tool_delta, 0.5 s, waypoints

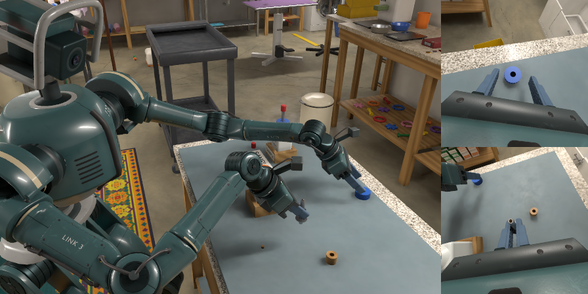R 172 571 666, 67 73 15, 22 -1 -97, 9. L 381 636 867, 68 73 -11, -17 1 -99, 64. Base. Camera 703, -2 50 86, 100 3 0

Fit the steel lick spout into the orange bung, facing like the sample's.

R490364402519500481492 L500500500 B500500500
